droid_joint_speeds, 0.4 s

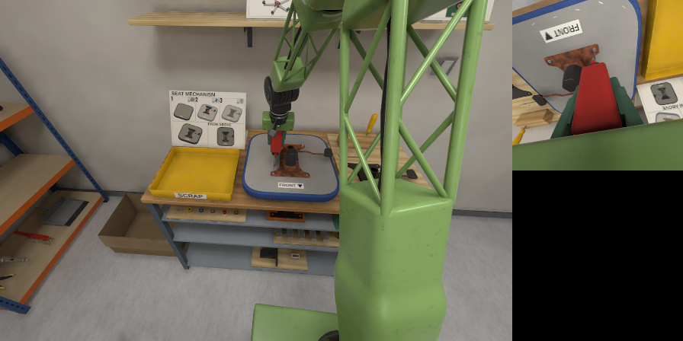R joints -18 24 118 -6 28 19, 714 199 1032, 19 1 -98, -6 100 0, 41. Torso joints 609. Base. Camera 22 204 1534, 72 8 -69, 11 -99 0

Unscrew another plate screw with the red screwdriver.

[0.00, 0.02, 0.02, -0.01, -0.04, 0.01, 0.69, 0.000, 0.000, 0.000, 0.000]
